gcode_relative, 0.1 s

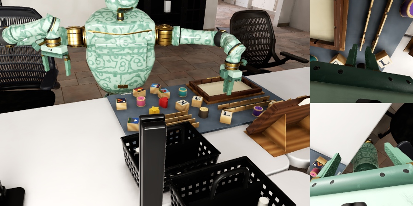R 397 -303 195, 1 -1 -100, -51 -86 0, 110. L 513 487 105, 0 0 -100, 98 21 0, 20. Base. Camera 1599 -49 681, -86 15 -49, 15 99 3

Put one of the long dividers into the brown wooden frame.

T2 G91 G1 X5.9 Y24.7 Z-7.3 A0.1 B0.0 C0.2 S20.2
